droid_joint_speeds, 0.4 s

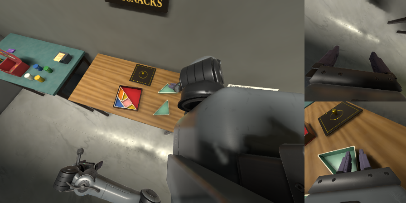R joints -41 47 -51 60 64 -7 -78, 41 -603 853, 68 -45 -58, -61 -79 -12, 26. L joints 15 -5 -15 92 8 -103 101, 514 114 1049, 7 -6 -100, -100 -6 -6, 94. Torso joints 656. Base. Head -83 69. Camera 166 -55 1763, 4 -36 -93, -99 -12 0

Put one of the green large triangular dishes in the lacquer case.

[0.00, 0.00, 0.00, 0.00, 0.00, 0.00, 0.00, 0.99, 0.00, 0.00, 0.00, 0.00, 0.00, 0.00, 0.00, 0.00, 0.000, 0.000, 0.000, 0.000, 0.00, 0.00]
